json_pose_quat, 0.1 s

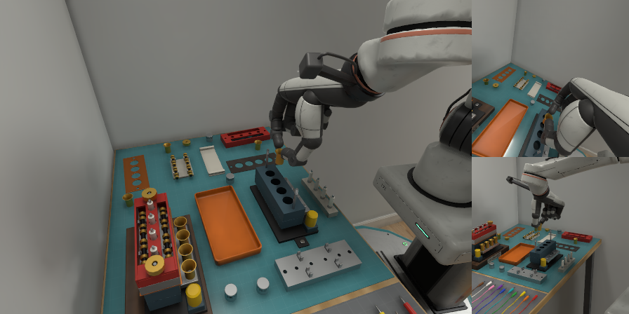R 558 53 167, 20 -3 -98, 11 -99 6, 5, tips 24 47 155, 25 83 157, 9 64 90, -14 61 80, -31 59 73. Base. Camera 713 451 462, -13 -80 -59, -99 15 1
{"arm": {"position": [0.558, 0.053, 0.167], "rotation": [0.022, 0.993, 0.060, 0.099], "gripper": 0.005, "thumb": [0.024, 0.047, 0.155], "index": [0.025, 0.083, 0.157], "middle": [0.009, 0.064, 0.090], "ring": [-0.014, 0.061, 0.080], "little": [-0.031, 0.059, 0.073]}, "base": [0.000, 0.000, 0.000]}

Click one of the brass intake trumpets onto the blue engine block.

{"arm": {"position": [0.515, 0.072, 0.135], "rotation": [0.020, 0.993, 0.073, 0.093], "gripper": 0.000, "thumb": [0.025, 0.056, 0.151], "index": [0.027, 0.074, 0.153], "little": [-0.031, 0.059, 0.072]}}
